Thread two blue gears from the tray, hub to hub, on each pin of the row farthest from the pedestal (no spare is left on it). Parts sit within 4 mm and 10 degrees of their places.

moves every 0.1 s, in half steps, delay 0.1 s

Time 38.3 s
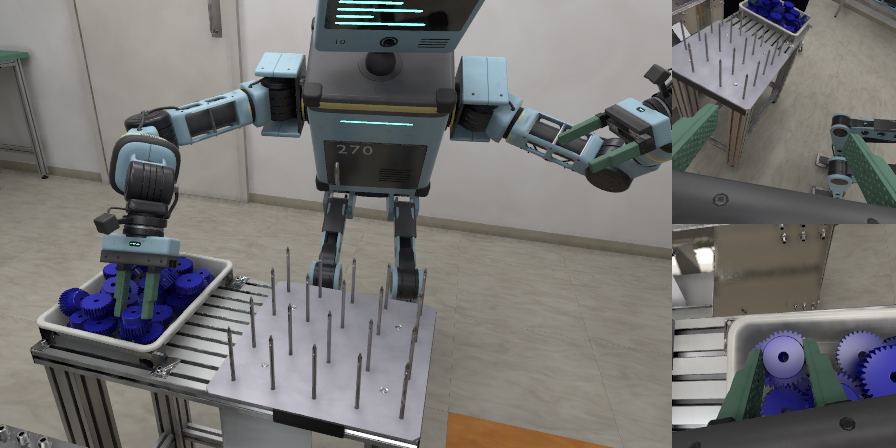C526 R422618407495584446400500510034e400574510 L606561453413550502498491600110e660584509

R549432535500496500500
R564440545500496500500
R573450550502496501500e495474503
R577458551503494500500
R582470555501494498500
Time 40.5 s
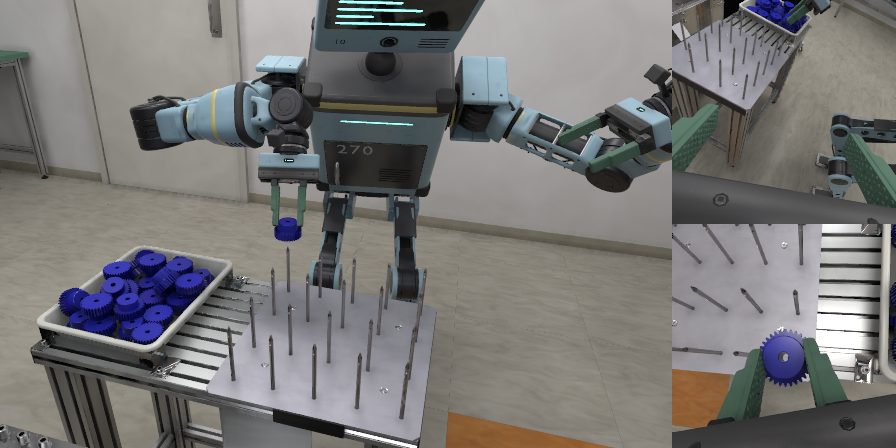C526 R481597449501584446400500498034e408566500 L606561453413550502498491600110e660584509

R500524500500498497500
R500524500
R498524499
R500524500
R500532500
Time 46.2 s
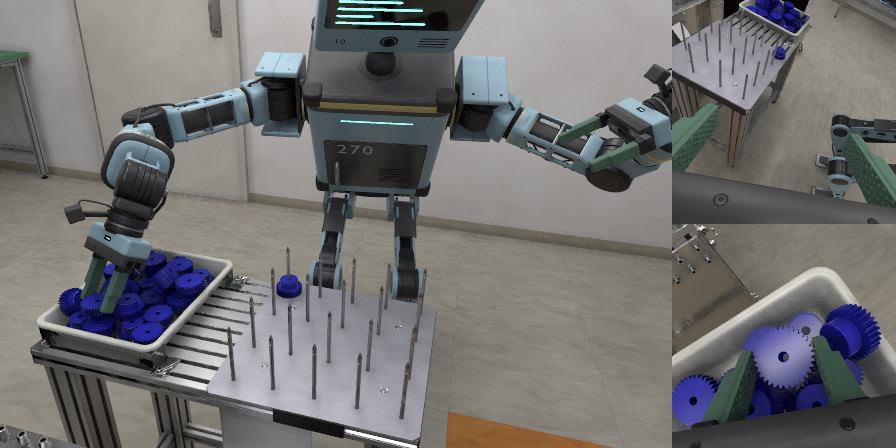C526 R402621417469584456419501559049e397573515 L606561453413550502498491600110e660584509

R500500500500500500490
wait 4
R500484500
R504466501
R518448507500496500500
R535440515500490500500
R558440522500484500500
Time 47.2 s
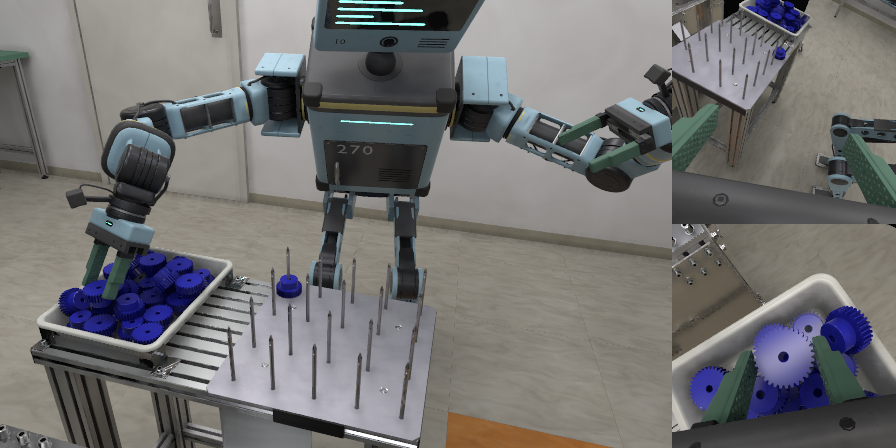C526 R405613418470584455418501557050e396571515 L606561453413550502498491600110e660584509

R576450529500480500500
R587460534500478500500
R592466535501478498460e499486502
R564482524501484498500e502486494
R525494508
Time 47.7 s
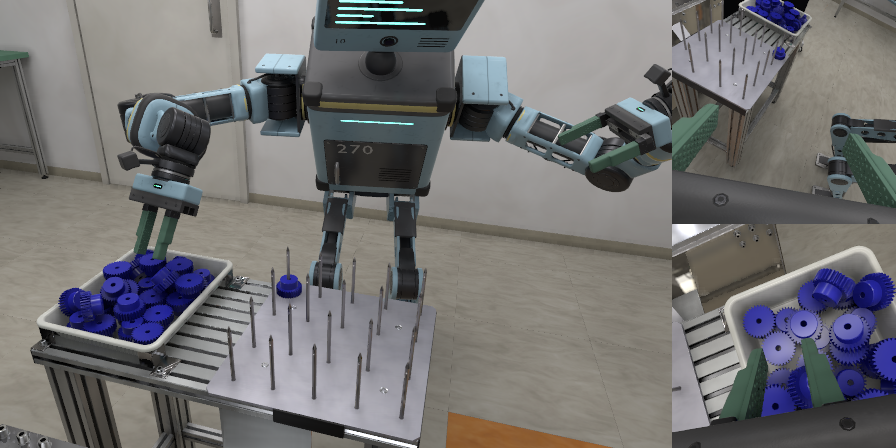C526 R426601427479584450409501540024e395567517 L606561453413550502498491600110e660584509

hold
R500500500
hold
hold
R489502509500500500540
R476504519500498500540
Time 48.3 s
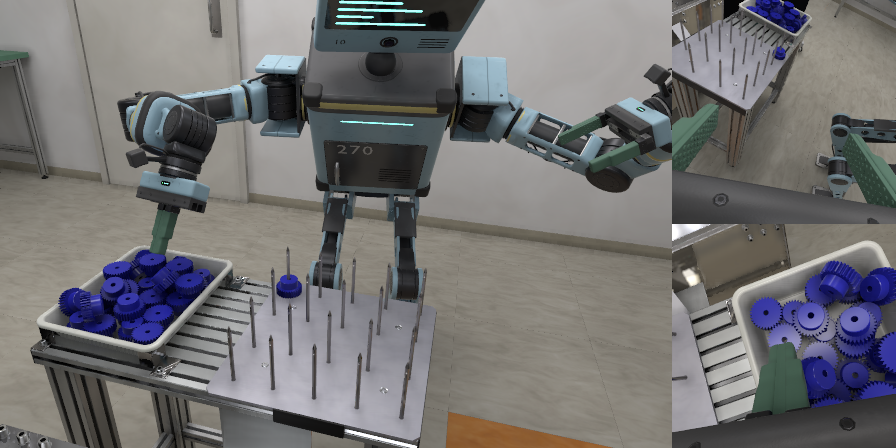C526 R427601427480584450408501539000e395567517 L606561453413550502498491600110e660584509

R458508533503496500540
R446512543503496500540
R437514551503494500532
R431512554503494500500
R434512551503496500500
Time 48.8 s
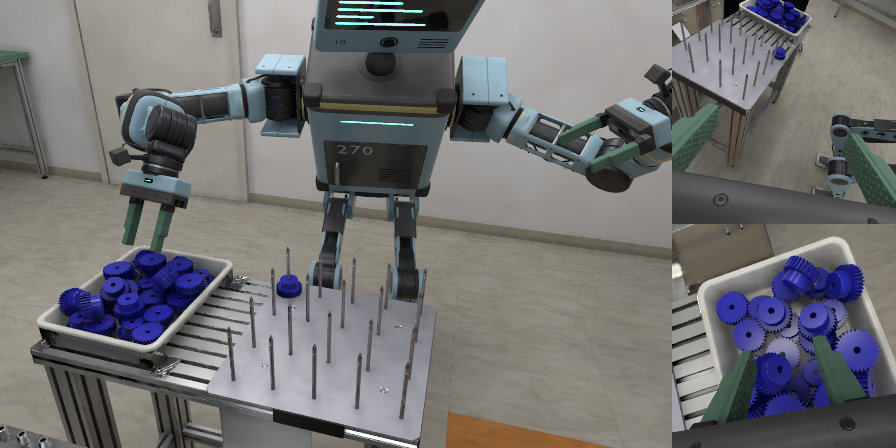C526 R415603437481585451407501536058e388567530 L606561453413550502498491600110e660584509

R444512546503496500500
R460510534503496500500
R473504522
R486502509
hold
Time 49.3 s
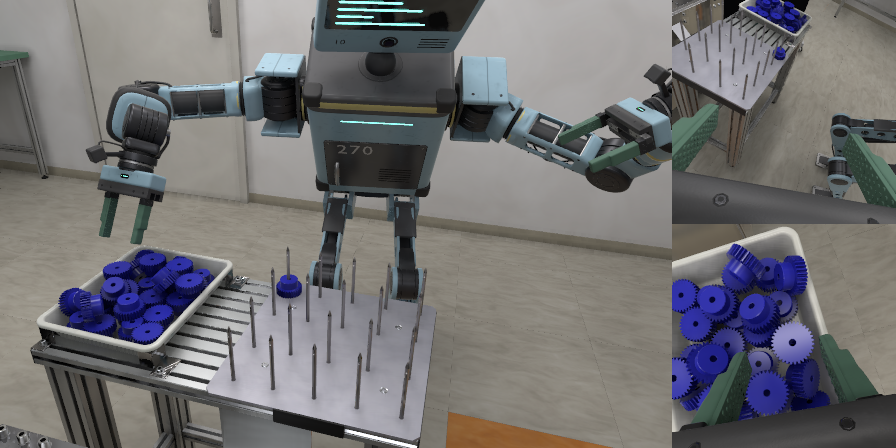C526 R402606447483586452406500533061e383565545 L606561453413550502497491600110e660584509

hold
hold
R498520496501500498497
R495540490
R493556486
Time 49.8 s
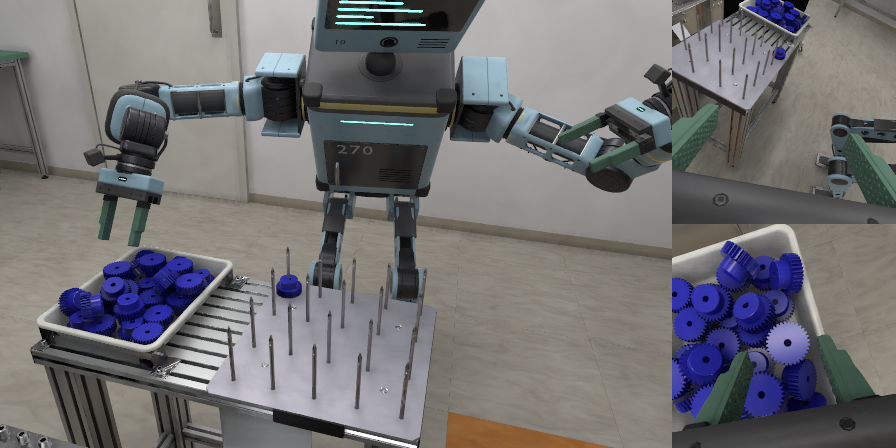C526 R401609447484586452406500533058e383566546 L606561453413550502498491600110e660584509

R495562485
R496552489
R497534492497500500500
R498518496
hold
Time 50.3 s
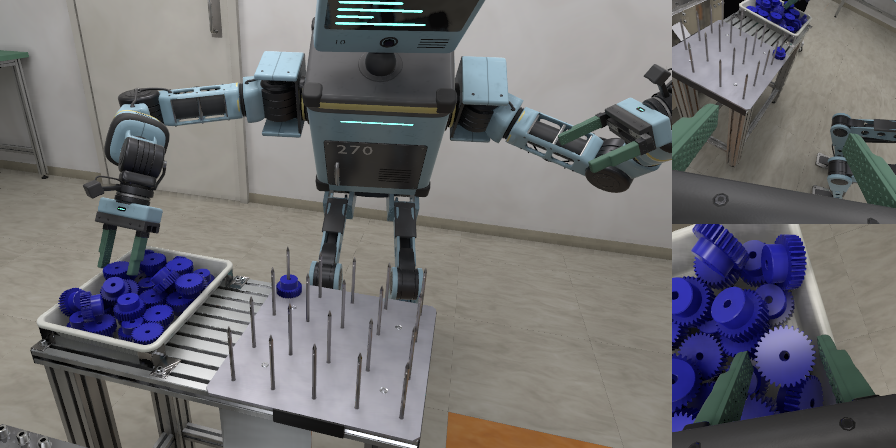C526 R400621444484586452406501533058e384569543 L606561453413550502498491600110e660584509

R501502498
R500500500500500500460
R500500500500500500460
R500500500500500500460
R500500500500500500490
R500500500500500500490
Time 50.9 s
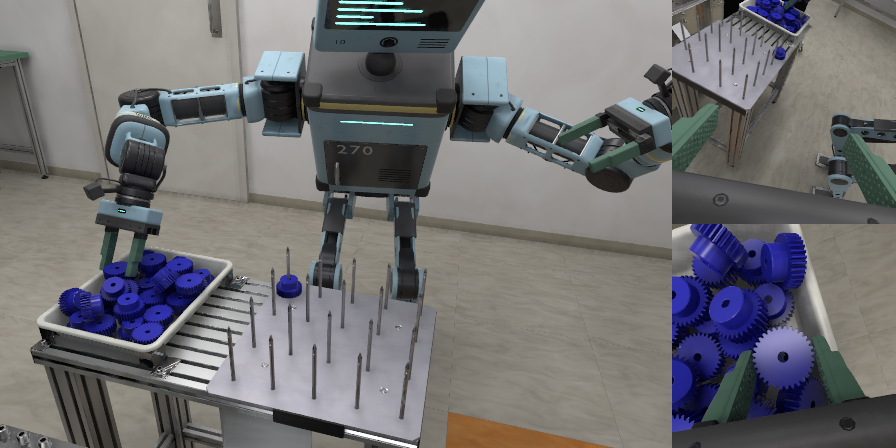C526 R400622444484586451406501533049e384569543 L606561453413550502498491600110e660584509

R500500500500500500490
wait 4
R500482500
R504462501e500484497
R523442501500496500500
R548434502500492500500
R574440503501490498500
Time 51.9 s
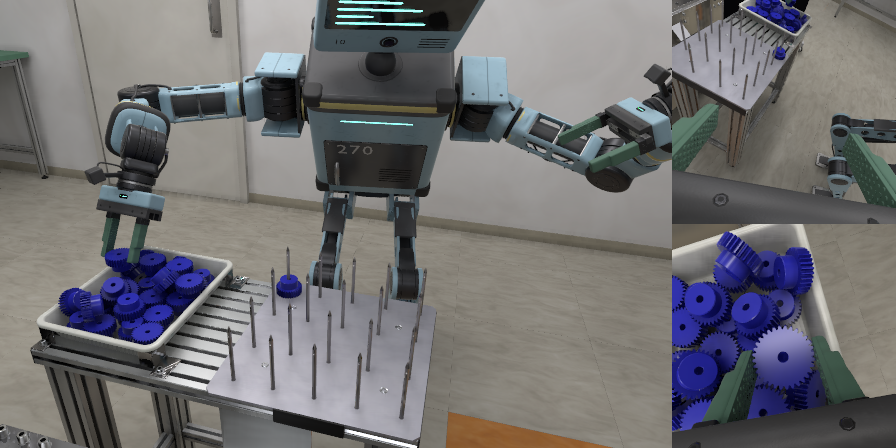C526 R403612444485586451405501531049e384567543 L606561453413550502498491600110e660584509

R592448504501488498500
R602458504500486500500
R607468505500486500500
R610478505500486500500e519494445
R610488505500486500500
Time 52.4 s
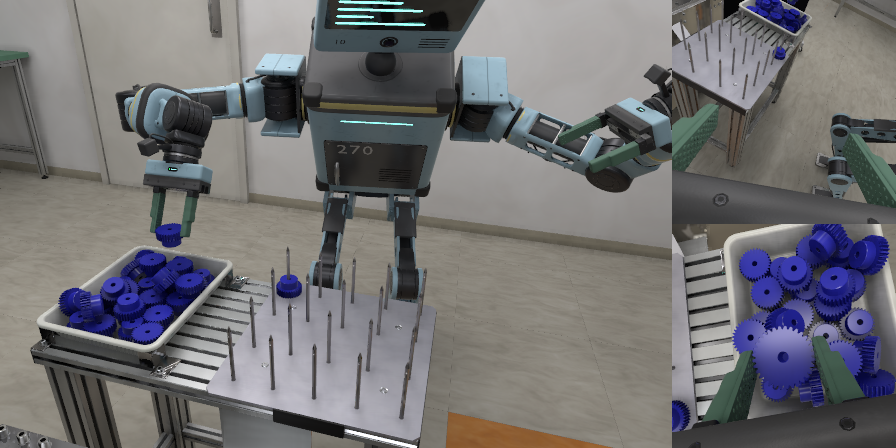C526 R430601446491586450402501519049e387566534 L606561453413550502498491600110e660584509

R611494507500486500500
R612500505501486498500
R612502505500486500500
R610502505500486500500e548500430
R605502507500486500500e549496434
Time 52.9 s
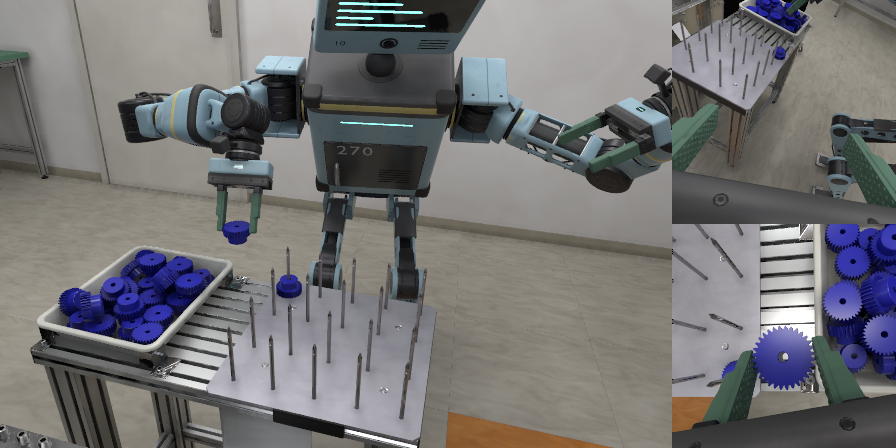C526 R461600447497586449400501506049e395567516 L606561453413550502498491600110e660585509

R598500506498488499500e550500440
R573502505500490500500e541504453
R548502502501492498500e528502471
R523500501
R507498501
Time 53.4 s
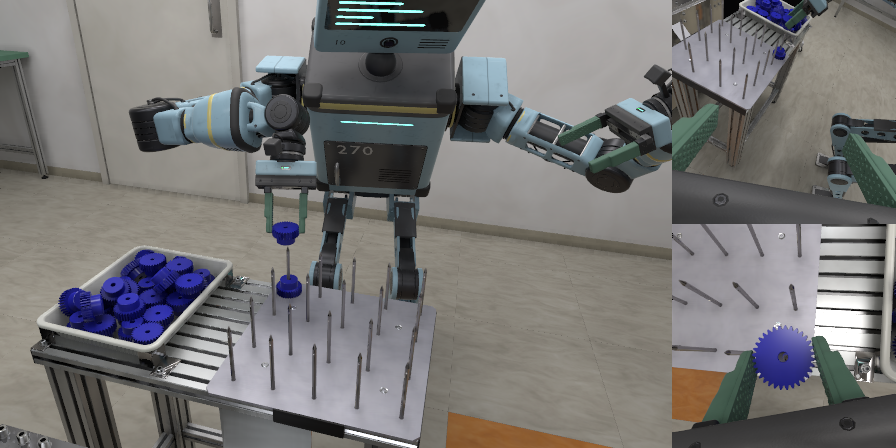C526 R481600449503586449400501497049e407567501 L606561453413550502498491600110e660584509

hold
hold
R500510500499500502500
R500520500
R500524500
R500526500
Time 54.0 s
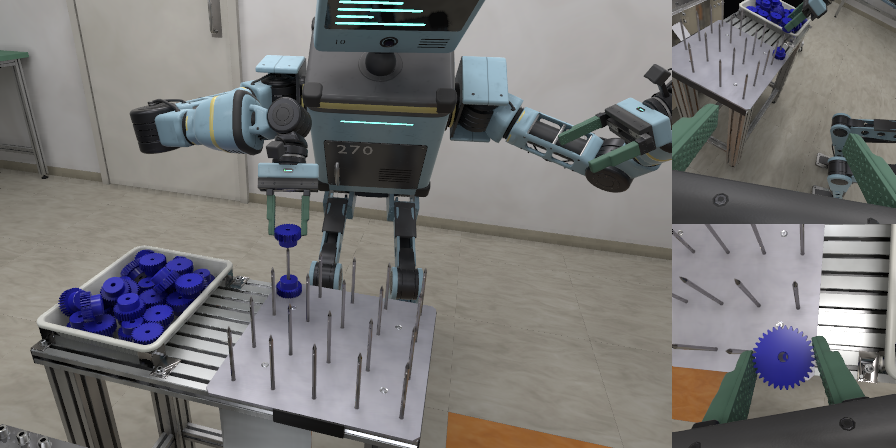C526 R481602449502586449400501497049e408568501 L606561453413550502498491600110e660584509

R500534500
R500544500
R500558500
R500564500
R500552500e499520504
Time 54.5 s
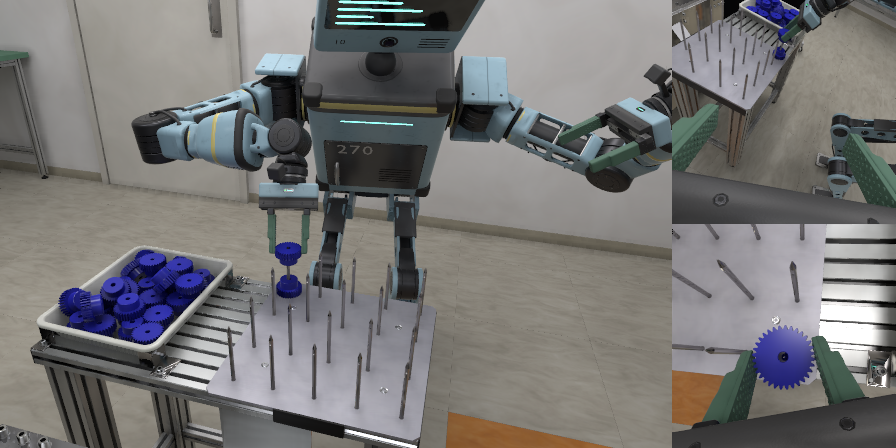C526 R481613449502586449400501497049e407574502 L606561453413550502498491600110e660584509

R500534500
R500516500
R500506500500500500510
hold
hold
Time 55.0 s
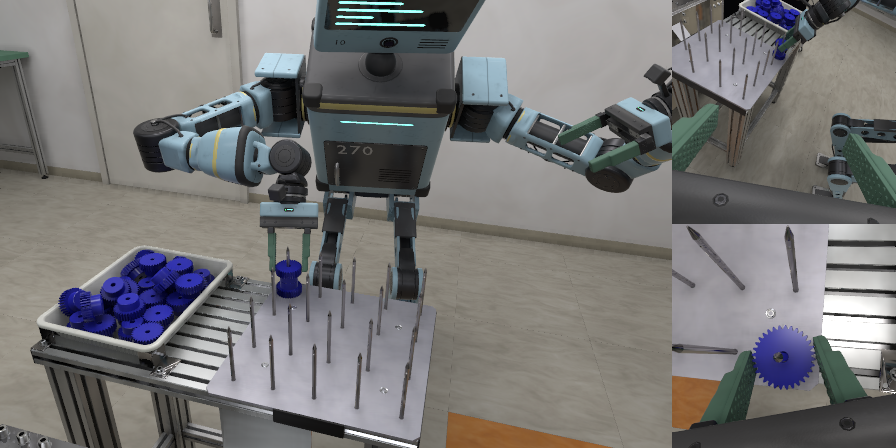C526 R481622449502586449400501497058e407577503 L606561453413550502498491600110e660584509

hold
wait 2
R499484504
R499464510
R495440514500502500500
R485426514500504500500
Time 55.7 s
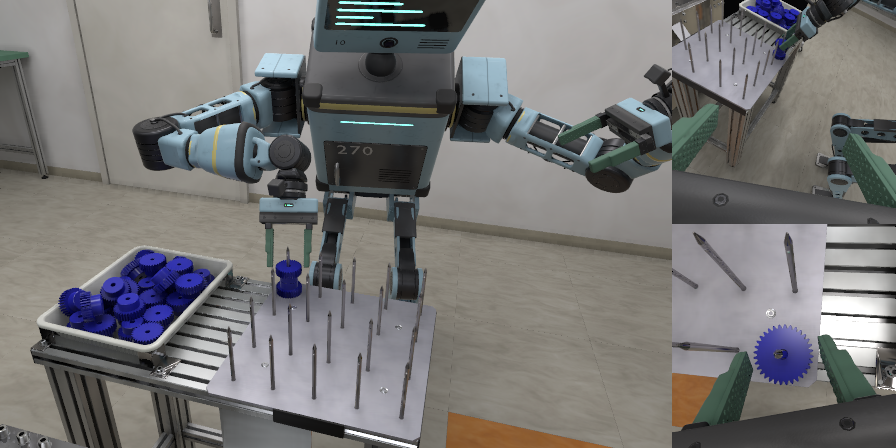C526 R481618450502586449400501497059e407576503 L606561453413550502498491600110e660584509

R459434499500508500500
R429454481500510500485e461468538
R410476466500508500500
R405494460499506502500
R405504457499508502500
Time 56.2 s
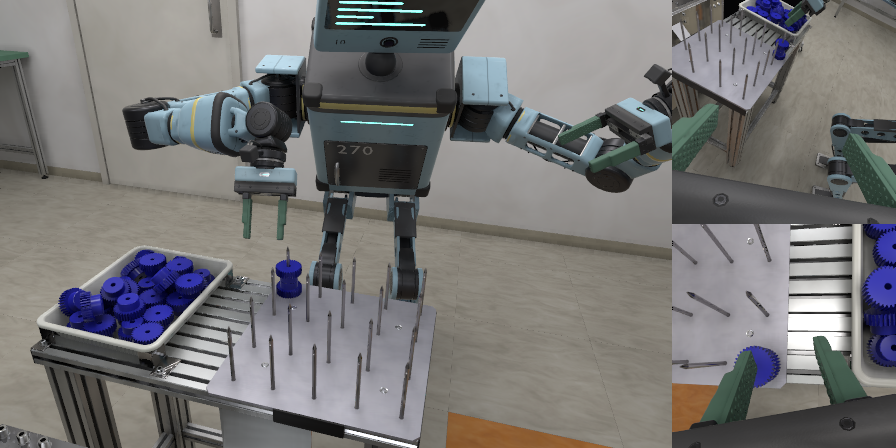C526 R467603447499586448400501503044e399568510 L606561453413550502498491600110e660584509

R403504456498508499500
R403502456498506499500
R402504457499506502500e483494528
R405504457499508502500e486494525
R405502457499508502500e491496516
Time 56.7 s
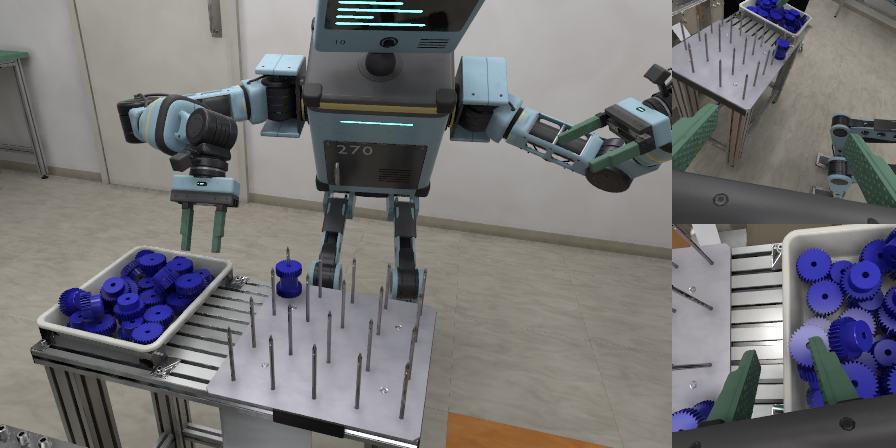C526 R440604435496585448400501510044e392568521 L606561453413550502497491600110e660584509

R411502459499508502500e495496509
R418504463500506500500
R438500470498504499500
R459500483497504500500
R482500493499502502500
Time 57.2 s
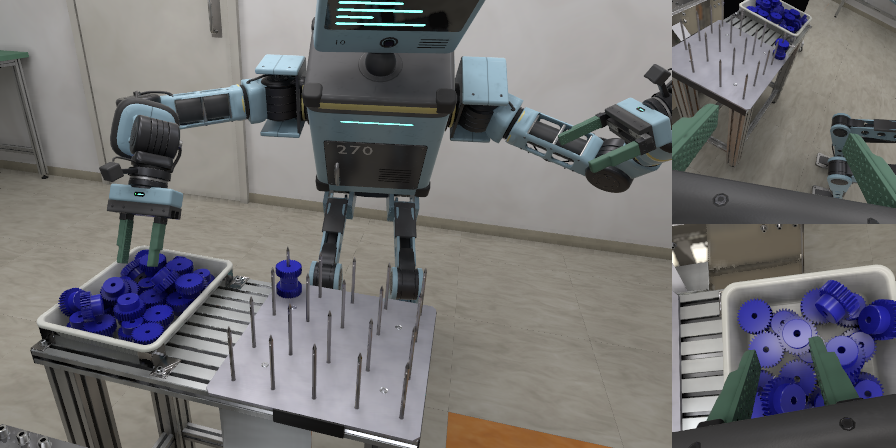C526 R418605425493585448401501516044e391567523 L606561453413550502497491600110e660584509

hold
hold
R500500500
R498504499
R500520494
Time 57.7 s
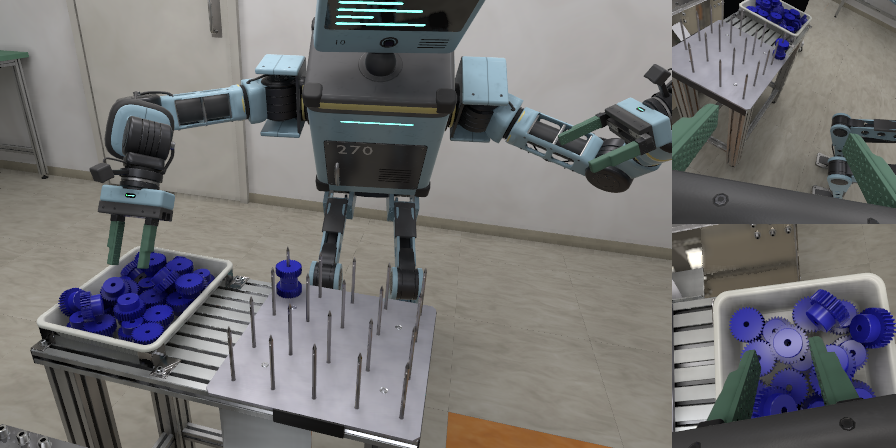C526 R415605424492585447401500517044e391567523 L606561453413550502498491600110e660584509

R499538489
R498554485
R496560483
R498550487
R499534492
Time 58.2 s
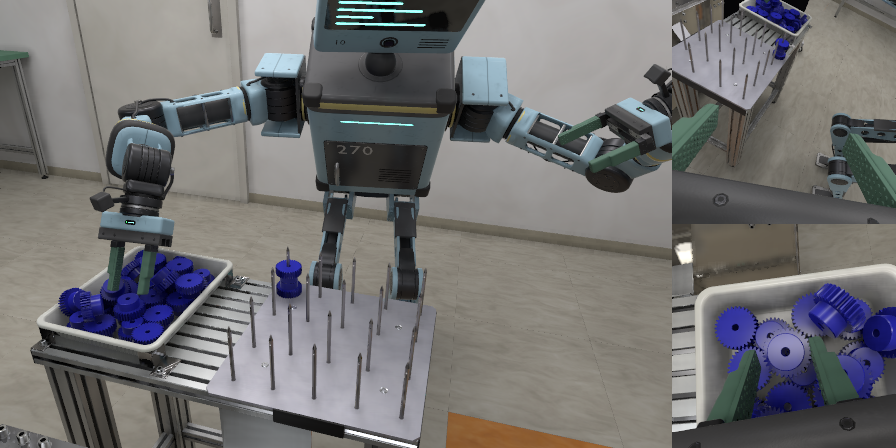C526 R415617420492585448401501517044e392571521 L606561453413550502497491600110e660584509

R498518496
R498508499
hold
R500500500500500500460
R500500500500500500460
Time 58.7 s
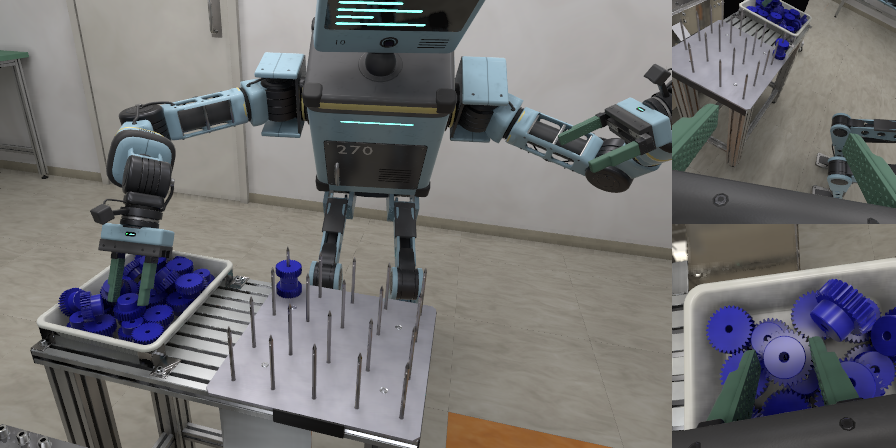C526 R415621419492585447401500517044e393573521 L606561453413550502498491600110e660584509

R500500500500500500460
hold
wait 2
R500484500
R504464501
R519446506
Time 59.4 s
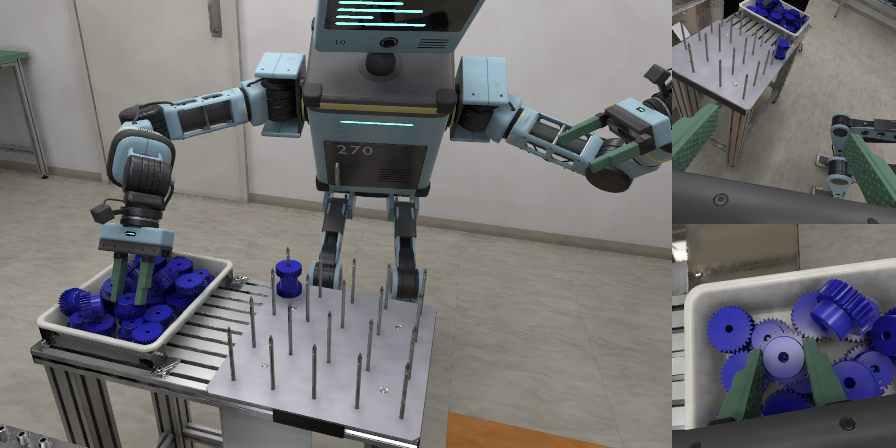C526 R415620419492585447401500517034e393573521 L606561453413550502498491600110e660584509

R538438512e500474494
R564440518
R582450524500498500500
R591460526
R593464528500498500500
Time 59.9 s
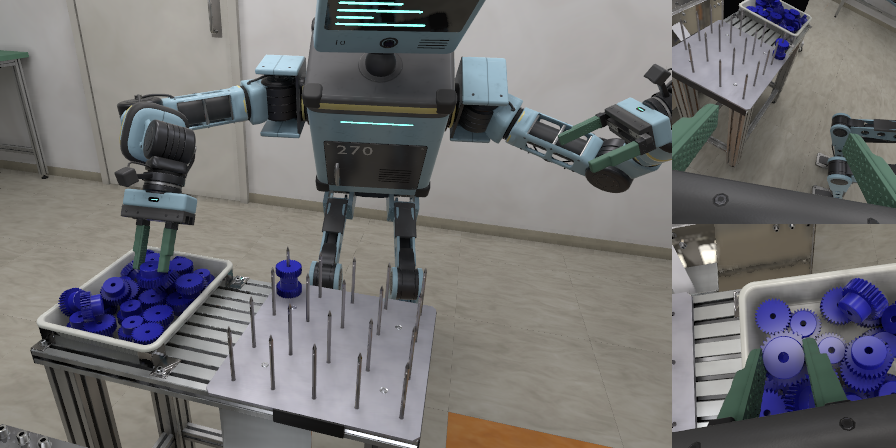C526 R430604424492584447401500516034e395568517 L606561453413550502498491600110e660584509

R597474529
R598484530501498498500e527490463
R600490529e529492461
R598496530500496500500e534496458
R600502531e541502453
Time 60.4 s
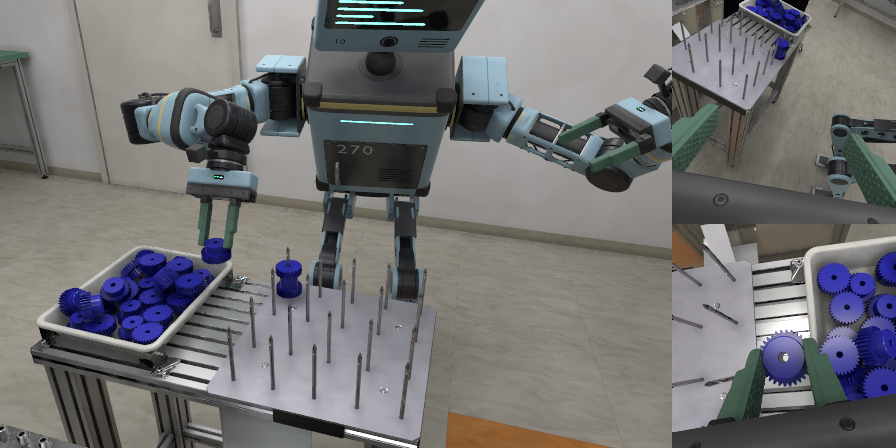C526 R457599432493585447401501514034e402566507 L606561453413550502498491600110e660584509

R601500530e546500450
R601502530500498500500e553500448
R598502530e557500449
R593502528501498498500e559500453
R584500525501498498500e558500458
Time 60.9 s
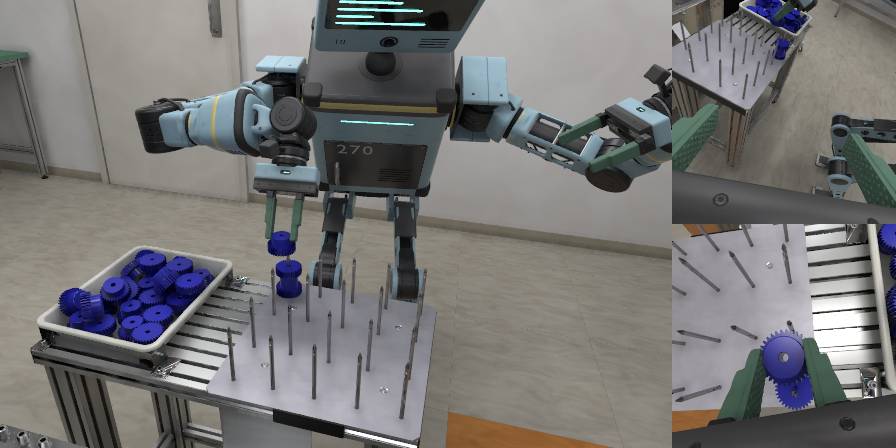C526 R481599440494585447401500512034e414566496 L606561453413550502498491600110e660584509

R565500520e546500469
R542502513500498500500
R519500506
hold
R500500500
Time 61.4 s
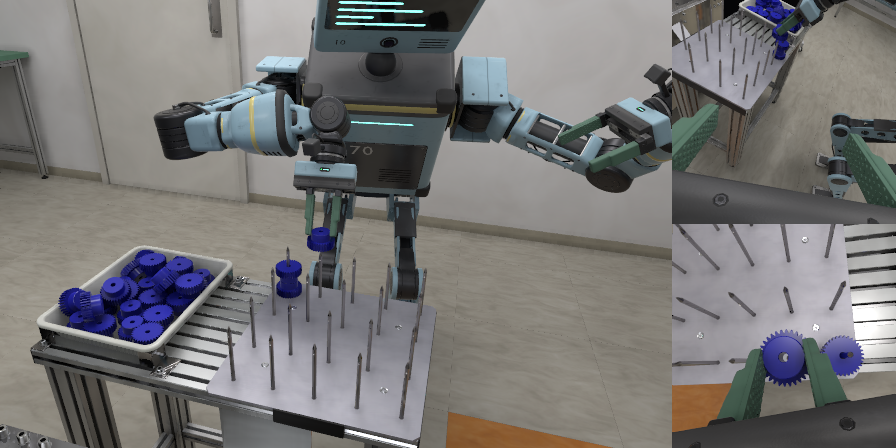C526 R496599445495585447401501511034e425566488 L606561453413550502498491600110e660584509

hold
R500502500
R500510500
R500518500
R500522500
R500524500
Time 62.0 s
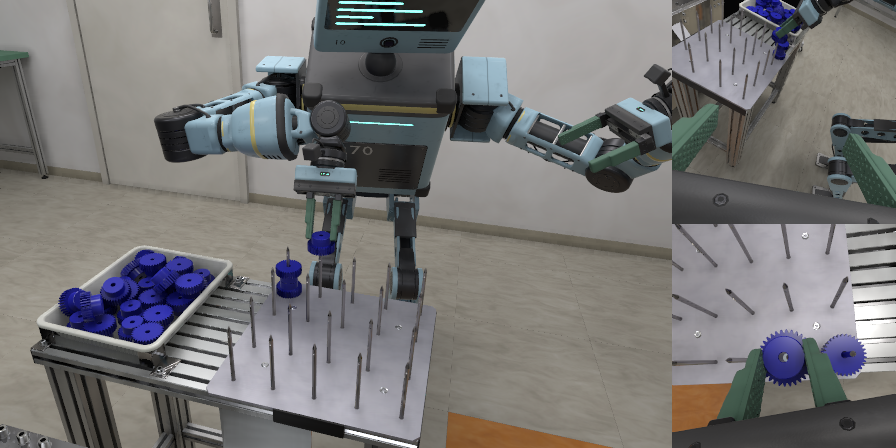C526 R496602445495585448401501511034e425567488 L606561453413550502498491600110e660584509

R500532500
R500544500
R500560500
R500570500
R500570500e499532507
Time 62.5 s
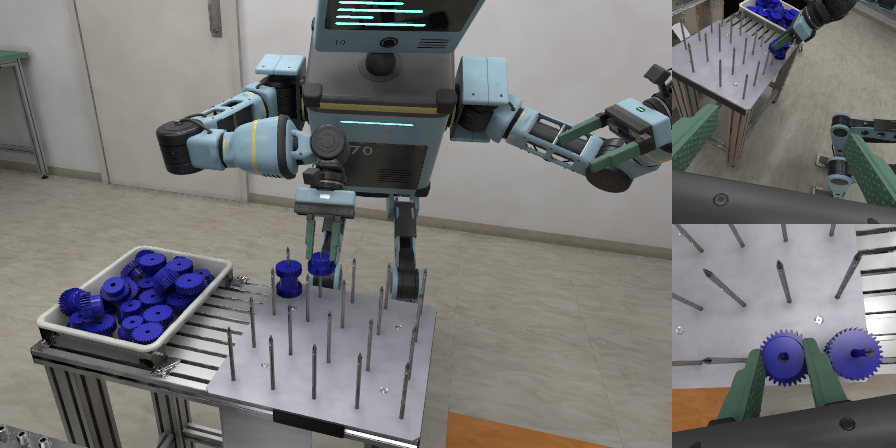C526 R496614444495585448401501511034e424573489 L606561453413550502497491600110e660584509

R500564500e500526506
R500548500
R502532501
R502514501
R500506500500500500510
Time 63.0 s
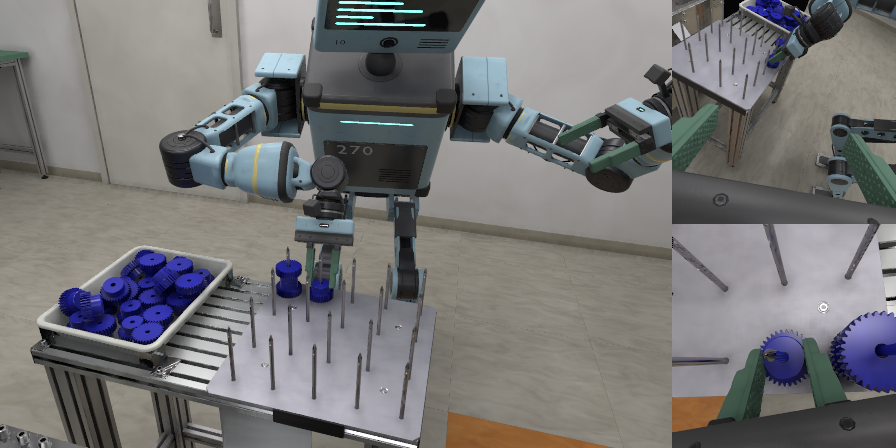C526 R497628445495585447401501511034e424581491 L606561453413550502498491600110e660584509

R500502500500500500509
hold
hold
hold
hold
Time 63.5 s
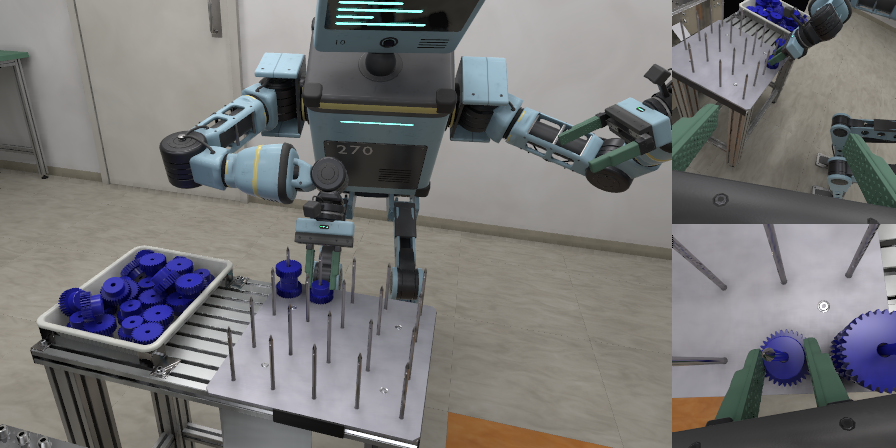C526 R497628444495585447401501511042e424581491 L606561453413550502498491600110e660584509

hold
hold
R500484506
R501464511
R502440515
R499422520500498500500
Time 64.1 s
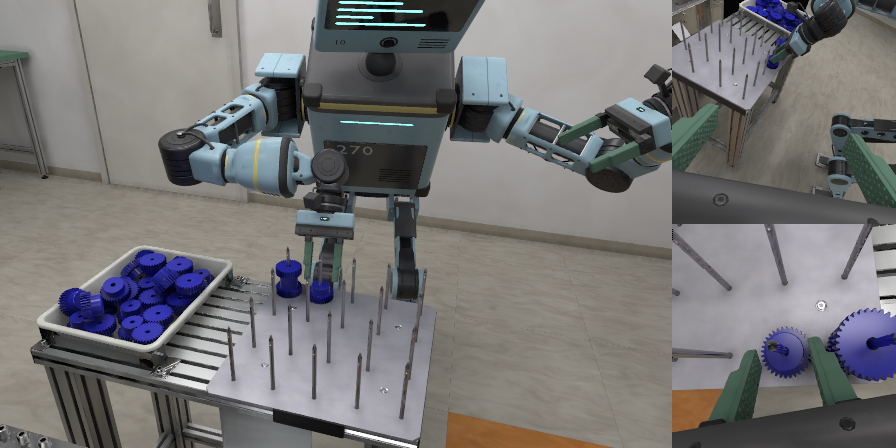C526 R497623446495585447401501511043e424579491 L606561453413550502498491600110e660584509

R485414524503490500500e475450507
R466418524503482500517e453448523
R436446519502478501500e425466549
R412478513502478501500e410486573
R400496508503480500500e406494590
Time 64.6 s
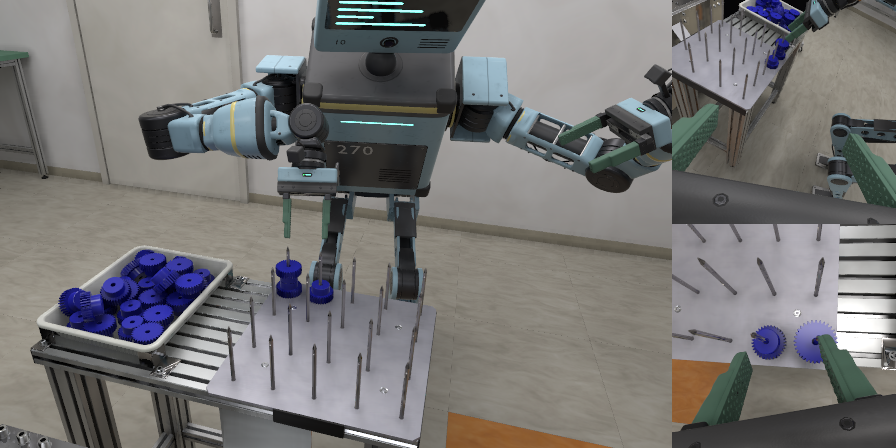C526 R486604452502585448400500497060e414569496 L606561453413550502498491600110e660584509

R397504506503480500500
R398504504502480501500
R397504506502482501500
R397504506501482498500
R397504506501480498500
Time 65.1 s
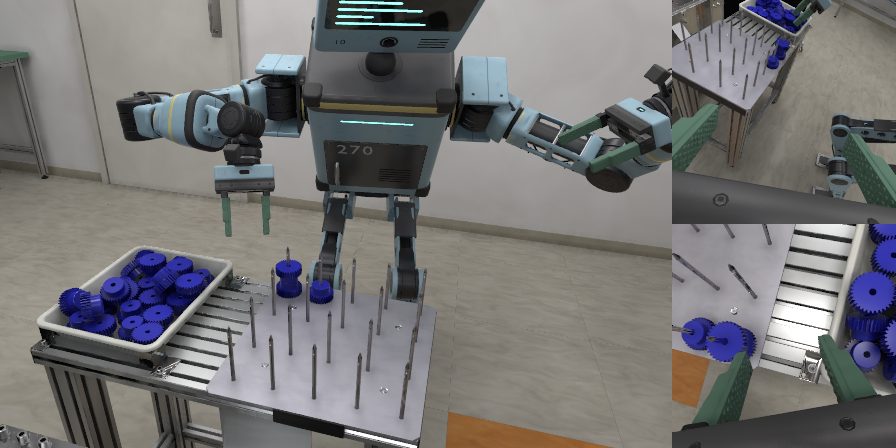C526 R458605453511586450402500479060e392568522 L606561453413550502497491600110e660584509

R398504507502480501500
R398504507502480501500
R398504504502482501500
R398504504502482501500
R404504507502482501500
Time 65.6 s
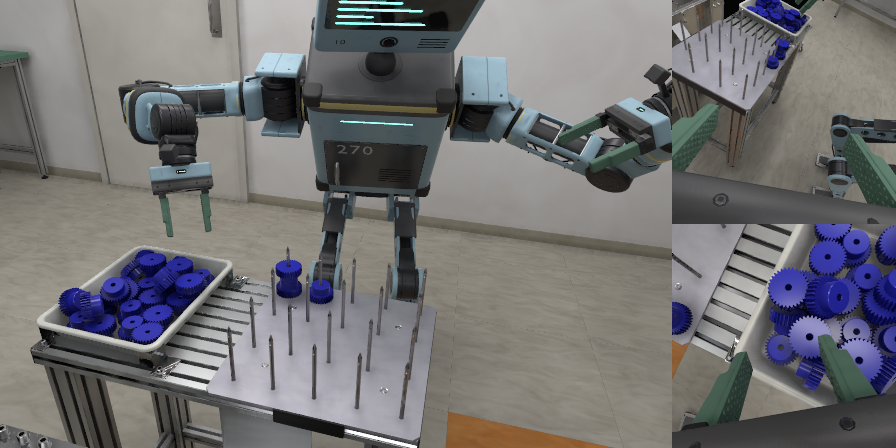C526 R430606455519587454408500462060e383565546 L606561453413550502497491600110e660584509

R413504506500482500500
R435502504500486500500
R458502503500492500500
R479502500
hold
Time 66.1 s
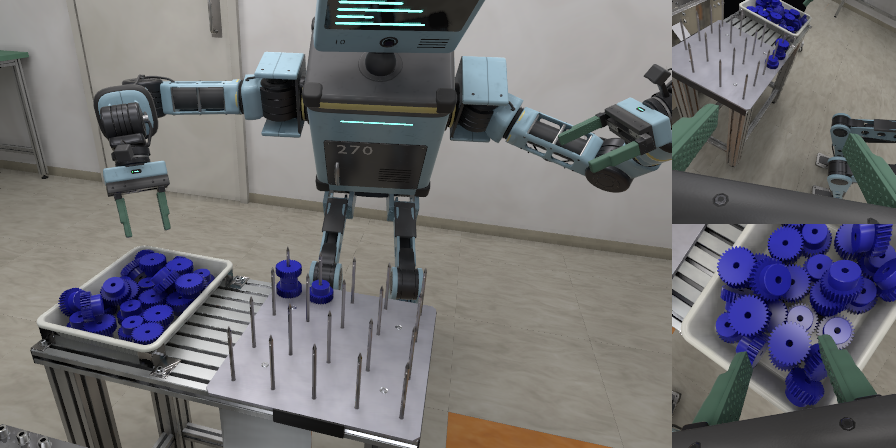C526 R412606456525587457413500451060e382564555 L606561453413550502497491600110e660584509

R500500500
hold
R500502500502498501497
R503518497502494501500
R505536491500490500500
R505550488500490500500
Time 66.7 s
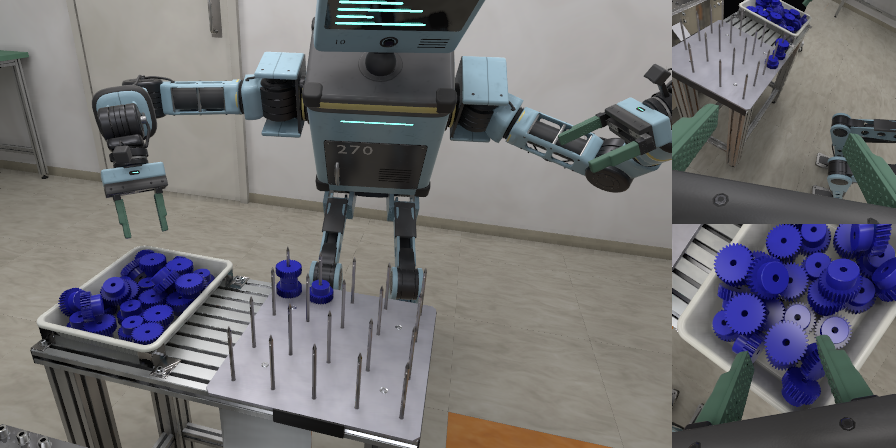C526 R412608456525587458414500449057e382564554 L606561453413550502498491600110e660584509

R506554487
R506546490
R505534494e501500490
R503518497
hold
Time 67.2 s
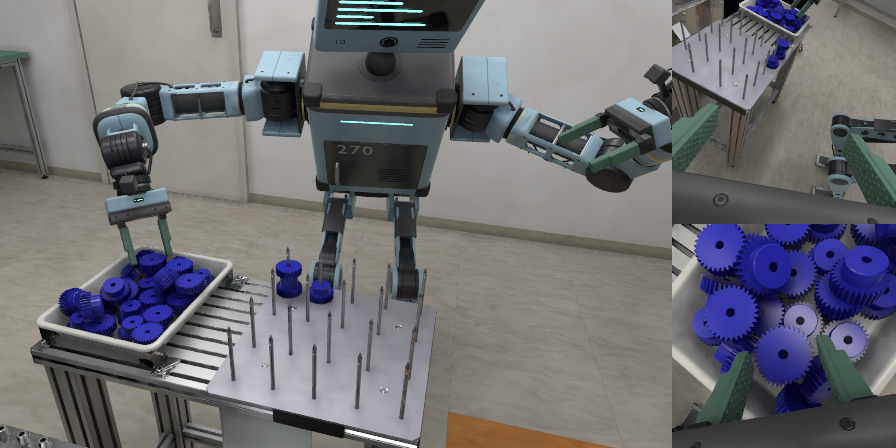C526 R414620453527587459416500445057e383566551 L606561453413550502498491600110e660584509

R500502500
hold
R500500500500500500460
R500500500500500500460
R500500500500500500460
